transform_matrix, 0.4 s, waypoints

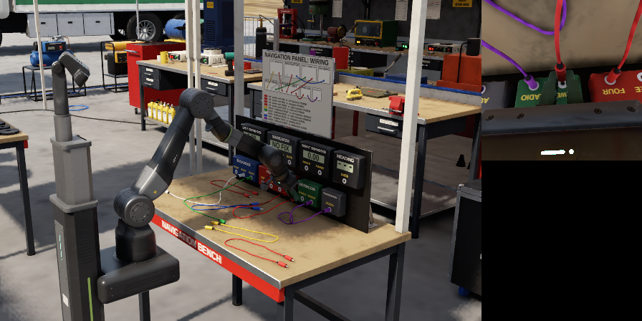R 713 -117 74, 55 0 -84, 0 100 0, 12. Base. Camera -794 -1802 878, 57 77 -28, 81 -59 0
matrix: -0.838 -0.001 0.546 0.713 0.000 1.000 0.002 -0.117 -0.546 0.002 -0.838 0.074; gripper: 0.012
base: 0.000 0.000 0.000

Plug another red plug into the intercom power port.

matrix: -0.837 0.001 0.547 0.717 0.002 1.000 0.001 -0.119 -0.547 0.002 -0.837 0.069; gripper: 0.000
